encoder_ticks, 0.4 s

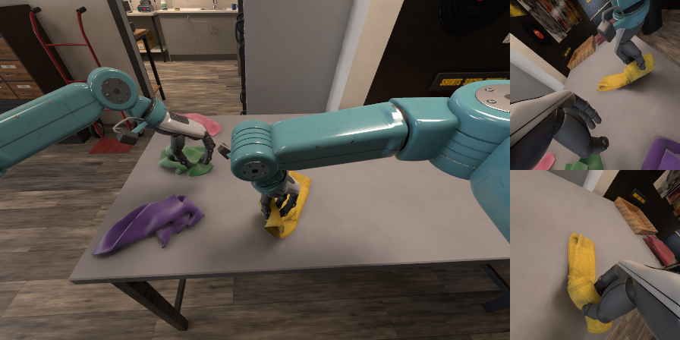R joints 109 11 -101 104 82 -101 150, 461 -44 893, -11 17 -98, 51 -84 -20, 8, tips 15 30 125, 21 54 126, 4 53 126. L joints 93 43 -72 92 94 -66 -17, 572 147 953, 0 0 -100, -46 89 0, 26, tips 15 -26 124, 21 -67 125, 4 -67 125. Torso joints 222. Base. Head 0 43. Camera 188 0 1281, 73 0 -68, 0 -100 0
3291,2178,904,3227,2986,895,3750,8,15,30,125,21,54,126,4,53,126,3111,2539,1225,3092,3123,1292,1856,26,15,-26,124,21,-67,125,4,-67,125,222,0,0,2048,2048,2536

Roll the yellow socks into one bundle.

3291,2211,923,3237,2995,913,3716,0,15,34,125,21,51,125,4,52,125,3111,2539,1224,3091,3122,1292,1856,26,15,-27,124,21,-68,125,4,-68,125,222,0,0,2048,2048,2536
